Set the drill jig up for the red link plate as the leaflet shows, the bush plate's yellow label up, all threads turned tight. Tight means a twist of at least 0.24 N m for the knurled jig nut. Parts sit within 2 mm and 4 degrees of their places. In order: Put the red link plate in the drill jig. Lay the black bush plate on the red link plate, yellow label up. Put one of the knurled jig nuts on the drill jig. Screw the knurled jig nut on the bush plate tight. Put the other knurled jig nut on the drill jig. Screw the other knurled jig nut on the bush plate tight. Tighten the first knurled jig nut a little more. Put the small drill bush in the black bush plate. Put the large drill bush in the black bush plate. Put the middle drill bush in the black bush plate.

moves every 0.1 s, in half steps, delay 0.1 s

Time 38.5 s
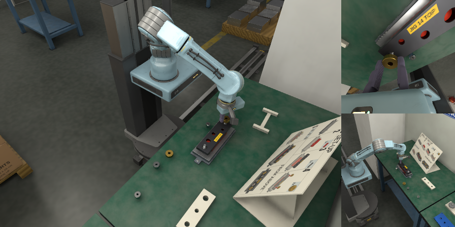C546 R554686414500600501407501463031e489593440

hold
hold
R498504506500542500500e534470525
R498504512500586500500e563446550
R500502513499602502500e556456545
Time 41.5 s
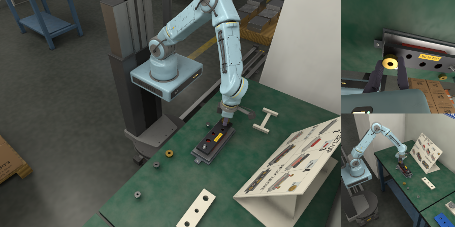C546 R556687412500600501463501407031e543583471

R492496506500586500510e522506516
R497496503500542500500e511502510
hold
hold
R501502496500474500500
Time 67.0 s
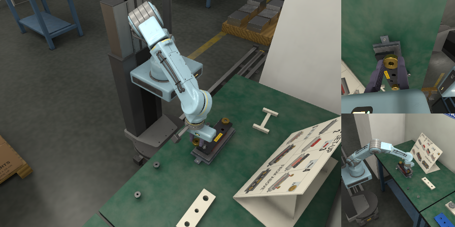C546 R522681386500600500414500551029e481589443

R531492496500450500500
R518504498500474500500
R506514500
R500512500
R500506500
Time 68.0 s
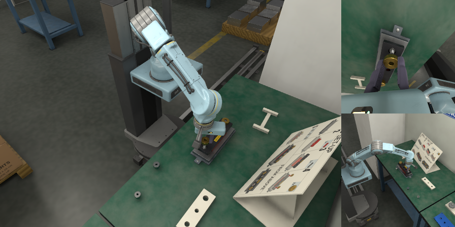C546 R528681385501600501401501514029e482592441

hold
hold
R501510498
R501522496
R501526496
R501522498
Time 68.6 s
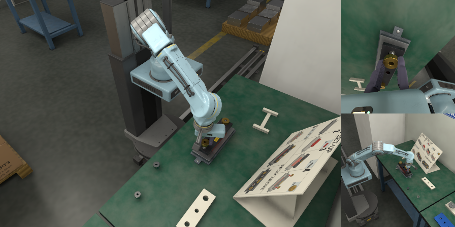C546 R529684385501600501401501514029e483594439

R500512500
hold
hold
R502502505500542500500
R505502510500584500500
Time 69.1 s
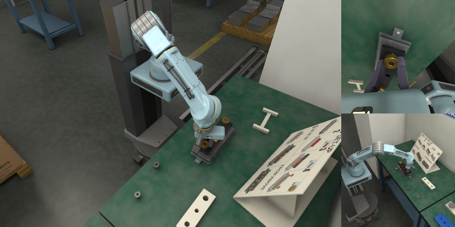C546 R529686385501600501404501526029e484594439

R507502511500600500500
R509502510500602500500
R512502508499604502500e530484513
R513500507499604502500
R514500503499606502500
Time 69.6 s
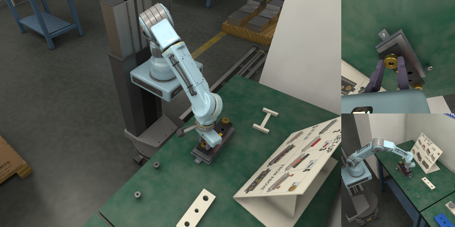C546 R531686387501600500458500591029e490590442

R515500501497606501500
R514500496497606501500
R513500494499608502500
R512500489497612501500
R511500487497612501500
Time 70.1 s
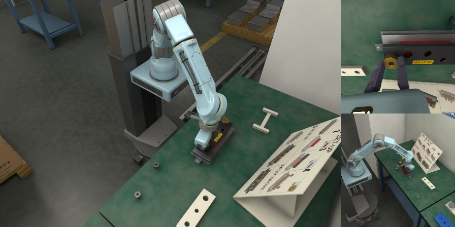C546 R534687387500600500556500583029e501588445

R507500486497612501500
R505500485497612501500
R502500484499612502500e535508502
R498500482499610502500e534510501
R493500483499612502500e535508502
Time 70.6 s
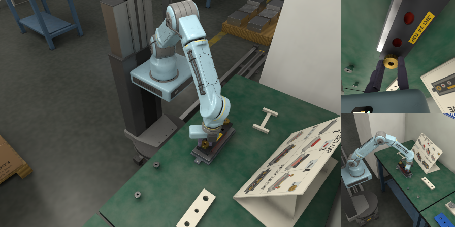C546 R536687384500600500600500490029e512588446

R491500484499612504500e535510504
R488498485499610504500
R485498488499612502500
R484498490499612502500
R483498494499610502500
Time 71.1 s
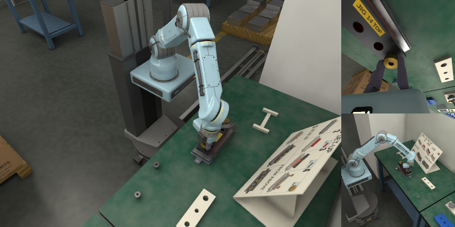C546 R534687381500600500539500408029e521591448

R482498498499610502500
R481498500499612502500
R482498504499612502500
R483498507499614502500
R486498510501612503500
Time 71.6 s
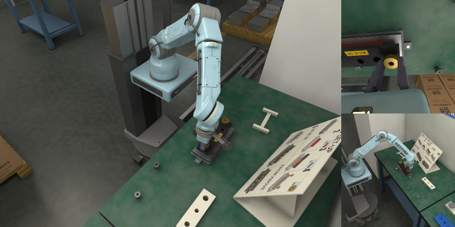C546 R530687381501600501439501421029e530593450

R490498511501612503500e538510513
R492498510499590502512e528506512
R494498506499546502500
hold
hold
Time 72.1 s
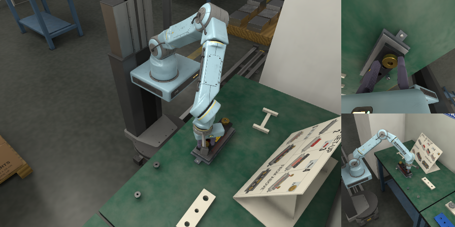C546 R528687383501600500401501483041e538595453

R501500496500478500500
R500500489502434501500
R499500485502402501500
R505500485501392498500
R513500488501390498500
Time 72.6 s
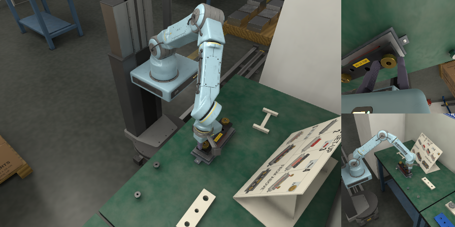C546 R529687381500600501432501427041e531594450

R516500491500390500500
R517500493500390500500
R518500498502390501500
R516500502502390501500
R517500506503392499500
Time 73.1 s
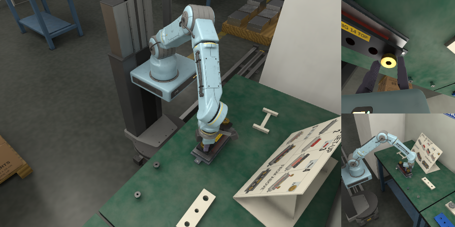C546 R534687380499600500530501405041e524592447

R514500509501392498500
R513502511500390500500
R512500515500390500500e463490496
R509500516502392501500
R503500516502392501500
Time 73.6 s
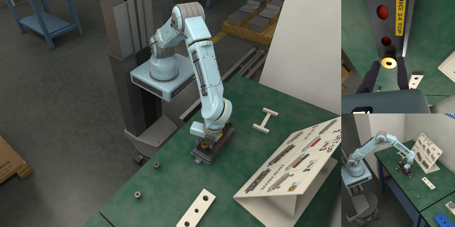C546 R537687383499600499598501478041e514589446

R500500517501392498500
R496500518501392498500
R492500516500390500500
R491500514500388500500
R487500512502390501500
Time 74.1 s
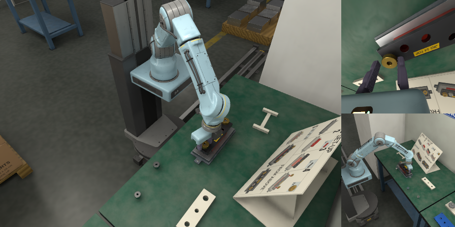C546 R536687387500600499567501574041e504587446

R485500507502392501500
R485502501501394498500
R487500495501412498460
R491500495500452500500
hold
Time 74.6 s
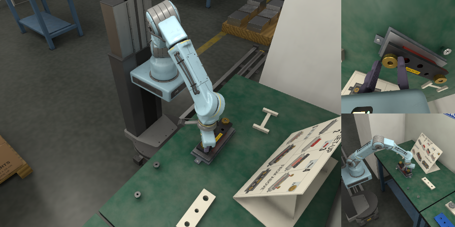C546 R532687388501600500491500600032e495589443

hold
hold
R497500497
R499500496500520500500e500500500
R504500495500562500500
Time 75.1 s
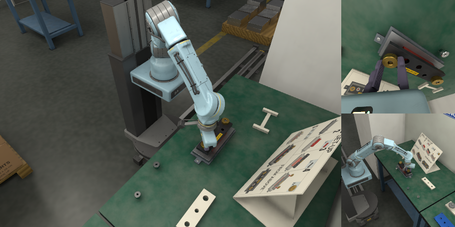C546 R533687388501600500496500600031e495589443

R508500494497598501500
R510500491499612502500
R508500490499614502500
R505500487499614502500
R503500486499612502500
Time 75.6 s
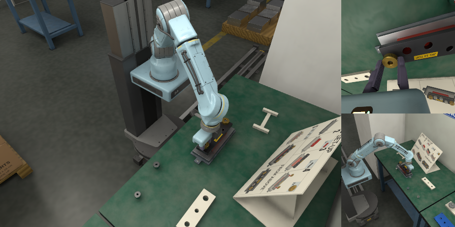C546 R536687386501600500581500559031e506588445

R501500485499614504500e537504504
R496500486499614504500e535506504
R495500485499612502500
R492500487499614502500
R489500488499614502500
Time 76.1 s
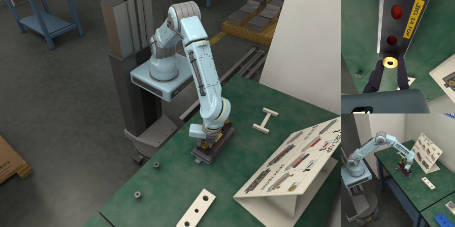C546 R536687382500600499591500459031e515590446

R489500490499612502500
R487500493501612503500
R487500495501612503500
R486498497499612502500
R485498499499610502500
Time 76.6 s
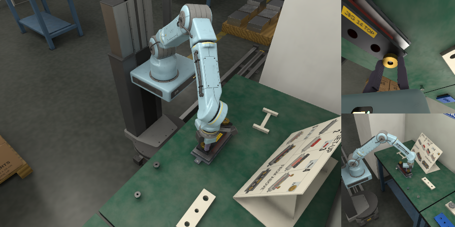C546 R533687380500600500519500402031e523591448

R487498502499610502500
R488498504499610502500e528506510
R489498507498612499500
R491498507498610499500
R495498509497610501500
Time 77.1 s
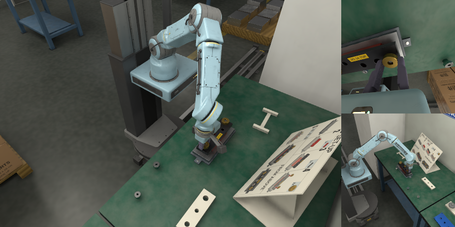C546 R529687382500600502418501443031e534594451

R495498507497592501510
R497498501497550501500
R500500500
hold
R500500500500500500500
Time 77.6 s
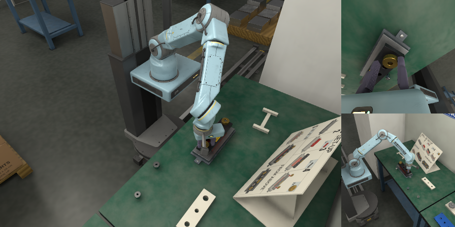C546 R529687383501600501402501483041e538595453

R500500500
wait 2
R498500493500454500500
R499500485502406501500
R502500484502390501500
R511500487501390498500
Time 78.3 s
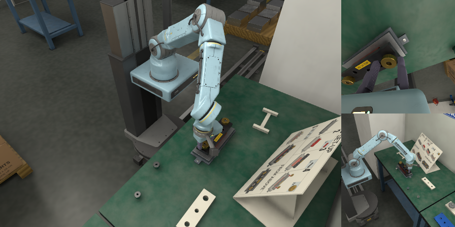C546 R529687381500600501426500433041e533594450

R516500491501390498500
R516500491500392500500
R518500496500390500500
R517500500502390501500e465492490
R518500504502390501500
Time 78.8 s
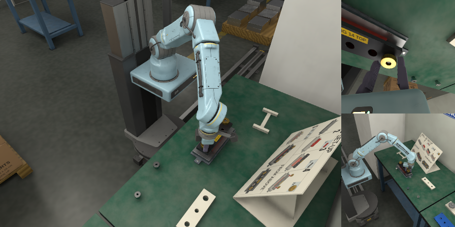C546 R533687379499600500511500401041e526593448

R517500506503390499500
R515500512503392499500
R510500514500392500500
R507500515500390500500
R505500517501390498500
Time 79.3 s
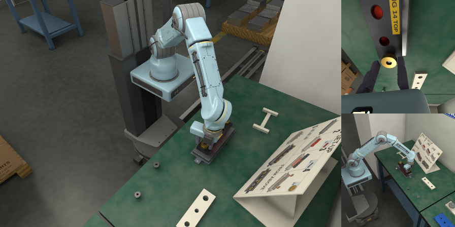C546 R537687382499600499595501470041e515590446

R502500518503390499500
R498500518502390501500
R494500517500390500500
R490500516501392498500
R490500511501392498500e451498493
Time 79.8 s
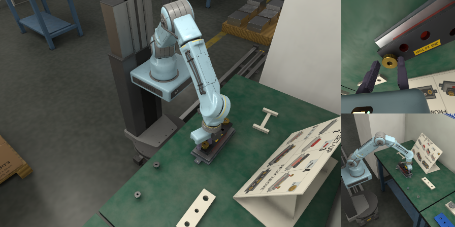C546 R536687387500600499580501560041e507588446

R487500508500390500500e450502491
R484500503500392500500
R485500499500400500460
R491502497500436500500
R495500496500478500500
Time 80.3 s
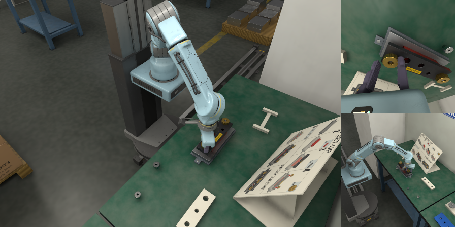C546 R532687388501600499493501600030e494589443

hold
hold
hold
R501500498500506500500
R505500498500544500500
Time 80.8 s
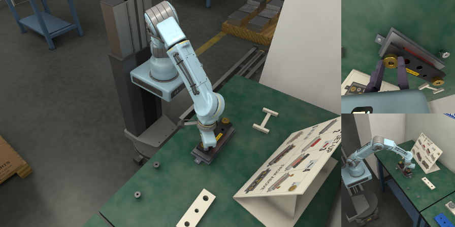C546 R532687388500600499492501600029e494589443

R510500495500588500500
R513502494500608500500
R512500491498612499500
R510500489497612501500
R507500486499612502500
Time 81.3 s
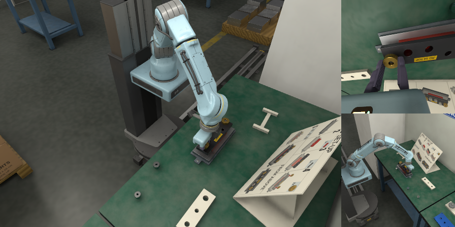C546 R535687387500600499576500565029e505588445

R505500485497612501500
R502500484497612501500e535506502
R500500483499612502500e534508501
R495500483499612502500e537510503
R493500483499612504500e537510504
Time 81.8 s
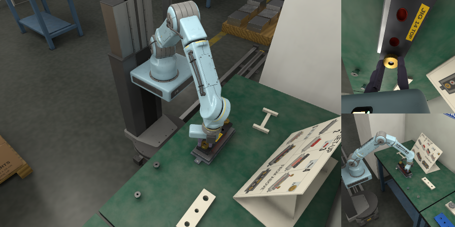C546 R536687383500600500594500466029e515589446

R490500486499612504500
R488500487499612504500
R487500489499610502500
R484500492499612502500
R483500494499612502500
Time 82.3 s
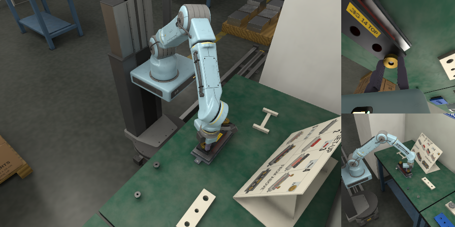C546 R533687381500600501528501404029e522591447

R484500498499610504500
R485500501499612504500
R486500504499612502500
R487500506497612501500
R488498509497612501500e535508515
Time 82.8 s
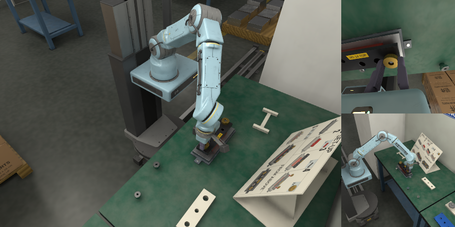C546 R530687382501600502431502428029e531594450

R490498509499608502512e535508515
R494498504499568504500e526508509
R496498501497526503500
hold
R500500500500496500500
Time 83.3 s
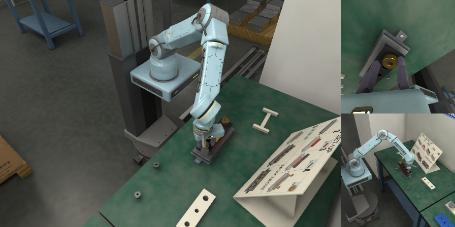C546 R528687383500600500402501482041e538595453

R501500492502458501500
R499500485502416501500
R503500484501394498500
R509500486501390498500
R514500490500390500500
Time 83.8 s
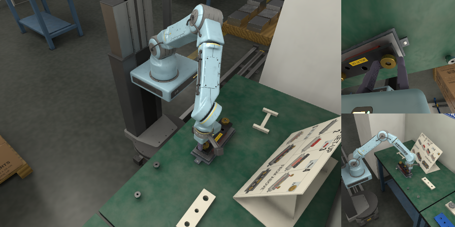C546 R529687380500600501440501420041e530594449

R515500493500390500500
R518500496503390499500
R518500498503392499500
R518500504500390500500
R516500508500390500500
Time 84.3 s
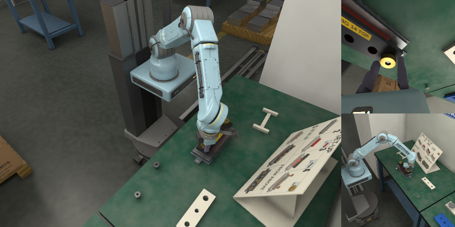C546 R534687379499600500540500408041e523592447

R515500512502392501500e464492494
R512500513502392501500e463490496
R508500513501392498500
R507500517501390498500
R500500517500390500500
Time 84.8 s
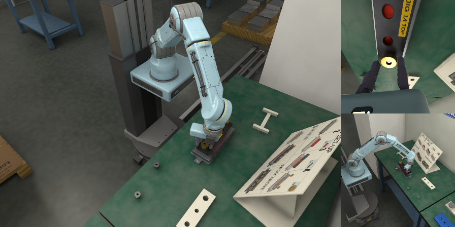C546 R537687383500600499599500488041e513589446

R498500518502390501500
R496500518502390501500
R493500514500392500500
R489500513501392498500
R486502510503390499500
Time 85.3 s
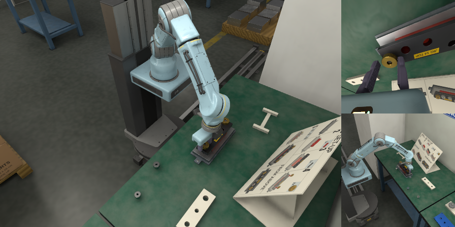C546 R536687387500600499568501574041e505588445

R484500503500392500500
R484500497500398500460
R489500496500432500500e465510490
R493500495500474500500e481506493
Re494502498
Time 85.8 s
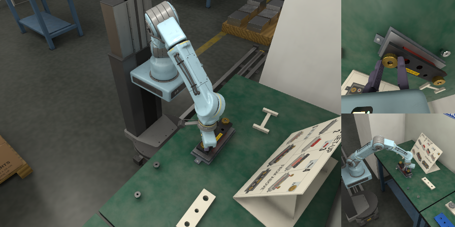C546 R532687388500600500490500600031e494589443

R498500495
hold
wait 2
R502500494498550499500
R509500493498596499500
R510500491499612502500
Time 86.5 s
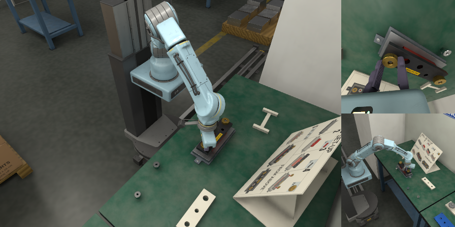C546 R533687388501600500514500599031e497589443

R508500488499612502500
R507500487497614501500
R503500484497614501500
R501500485499614502500
R499500485499614502500
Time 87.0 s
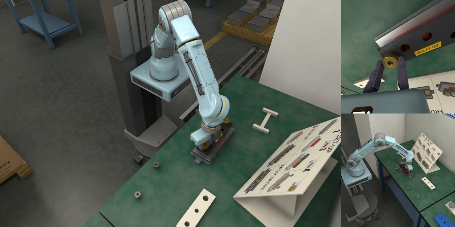C546 R536687386501600499588500547031e507588445

R495500483499616504500
R493500485499614504500
R492500487499614502500
R489500488499614502500e531508502
R488500492499614502500e528508504
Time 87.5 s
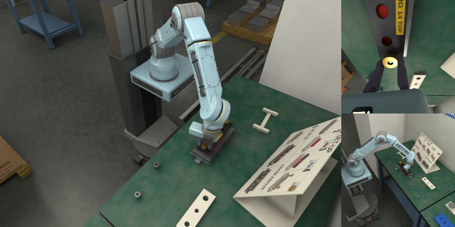C546 R535687381500600500578500437031e519591446

R487500493499610502500
R487500495499610502500
R486500497499608502500
R487500500500610500500
R489500502500610500500
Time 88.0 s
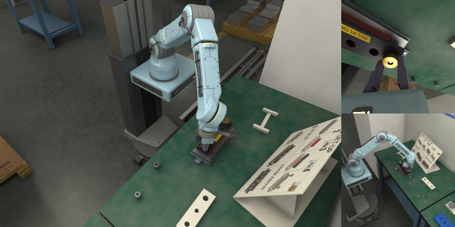C546 R531688380499600501484501401031e527593449

R490498505499610502500
R492498506497610501500
R494498506497610501500e533508514
R495498507497604501510
R496498505498564499500
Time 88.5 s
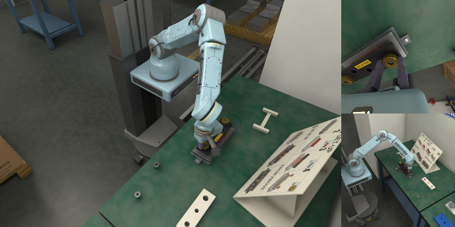C546 R529688382500600502410501456030e535595451

R497498501498522499500
hold
R500502500499492502500
R498502493500452500500
R499500485502410501500
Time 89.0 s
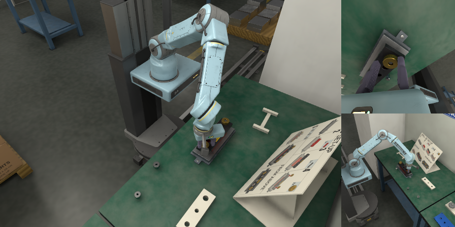C546 R529688383500600501403500476041e537595452

R503500484500392500500
R511500487501392498500
R514500490503392499500
R516500491502390501500
R518500496500390500500
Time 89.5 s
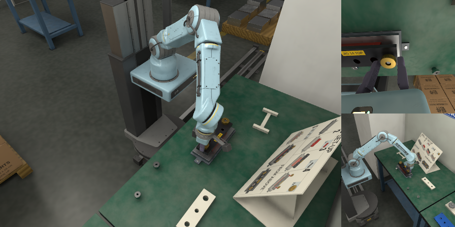C546 R530688380500600501459501409041e529594448

R517500500501390498500
R516500503503392499500
R516500508502392501500e466490494
R515500512500390500500
R512500513501390498500
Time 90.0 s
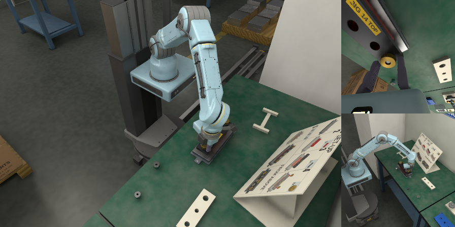C546 R535688380499600500559501419041e520592446

R509500516500392500500
R505500517500390500500
R500500517502392501500
R498502518502392501500
R496500518501390498500
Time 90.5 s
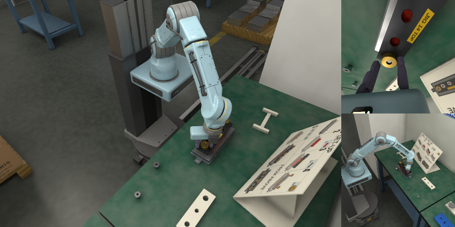C546 R537688385499600499598501522041e509589445

R491498514501390498500
R487500512500390500500
R486500510500392500500
R484500503500392500500e451508489
R484500497502400501460
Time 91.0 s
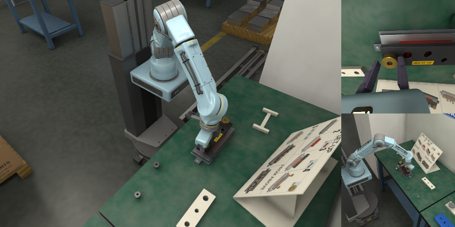C546 R534687388501600499530501596041e497588444

R489500494500436500500
R494500494498478499500
hold
hold
hold
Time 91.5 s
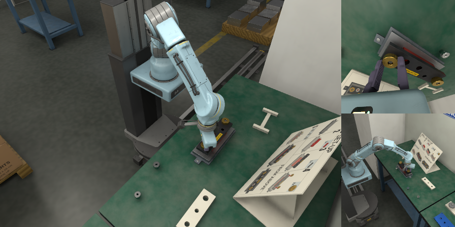C546 R532687388501600500490500600031e494589443

R500500494500508500500
R505502493500544500500
R509502493498588499500
R510502489497608501500
R510502489499612502500
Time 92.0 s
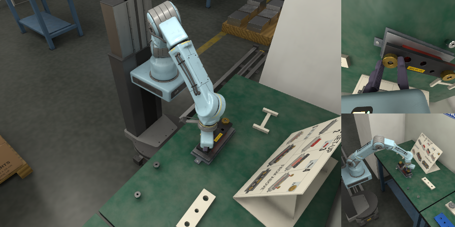C546 R534687388501600500533500595031e500589444

R507502486497614501500
R505502485497616501500
R502502484499614502500
R500500483499612504500e537506503
R498500482499614504500
